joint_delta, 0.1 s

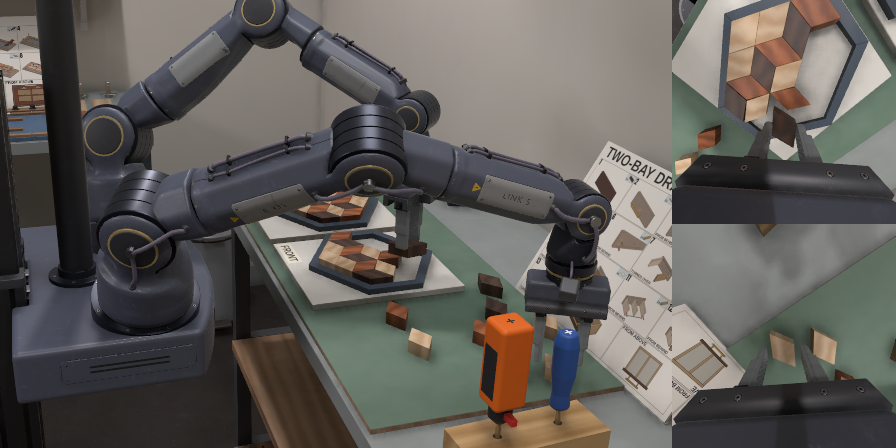R joints 25 56 17 51 -36 72 -67, 613 -405 48, 0 0 -100, -88 48 0, 46. L joints -24 57 9 71 -28 65 -7, 527 -43 88, 0 0 -100, 77 64 0, 33. Torso joints 541. Base. Camera -65 -1374 707, 30 87 -38, 95 -32 3

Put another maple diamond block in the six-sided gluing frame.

L504500515515486495443494 B500500500
